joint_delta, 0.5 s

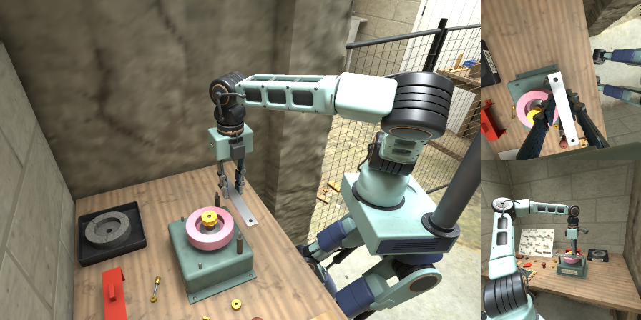R joints -65 47 -89 104 -132 -81 33, 472 47 1009, 0 0 -100, -93 -38 0, 27. Torso joints 307. Base. Camera 474 648 1527, -3 -82 -58, -100 4 0

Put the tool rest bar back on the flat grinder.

R529515529444516483529488 B500500500
